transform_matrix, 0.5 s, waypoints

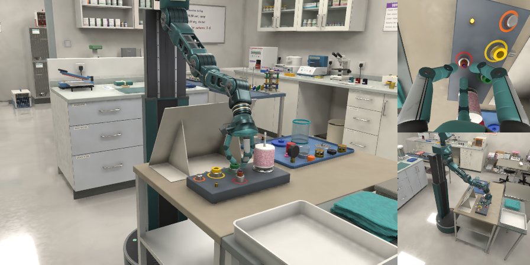R 695 62 111, 0 -1 -100, -99 11 0, 28, tips 0 -22 153, 19 11 153, -19 11 153. Base. Camera 1700 -431 508, -91 31 -26, 32 95 1
matrix: -0.108 -0.994 0.000 0.695 -0.994 0.108 -0.005 0.062 0.005 0.000 -1.000 0.111; gripper: 0.028; thumb: 0.000 -0.022 0.153; index: 0.019 0.011 0.153; middle: -0.019 0.011 0.153
base: 0.000 0.000 0.000

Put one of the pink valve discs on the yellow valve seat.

matrix: -0.108 -0.994 -0.001 0.695 -0.994 0.108 -0.006 0.062 0.006 0.001 -1.000 0.122; thumb: 0.000 -0.023 0.153
